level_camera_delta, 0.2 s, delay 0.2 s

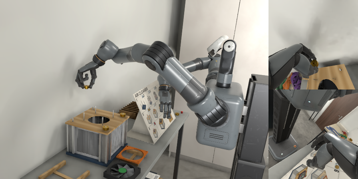R 220 562 1387, 0 100 0, -1 0 -100, 44, tips 17 16 123, 26 77 124, 6 77 124, -13 40 66. L -218 367 1229, 0 100 0, 100 0 -3, 20, tips 16 -29 123, 25 -66 125, 6 -64 124, -14 -42 56. Base. Camera 697, 2 29 96, 100 -6 0

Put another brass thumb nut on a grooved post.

R500500500500500500501t499500500i500500500m500500500r500500499 L478539454500465500485t502481495i499511497m500507498r500501501 B500500500
